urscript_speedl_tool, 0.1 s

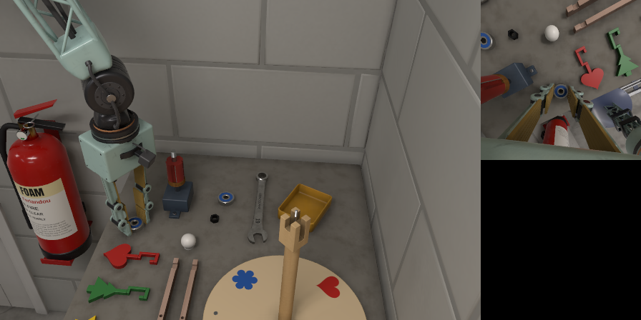R -238 730 713, -1 100 0, -65 0 -76, 38. Base. Camera 756, 0 62 78, 100 0 0

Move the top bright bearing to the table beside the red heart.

speedl(in_tool([0.003, -0.003, -0.001, 0.00, 0.00, 0.00]), a=5)
rq_move(174)
set_base([0.000, 0.000, 0.00])
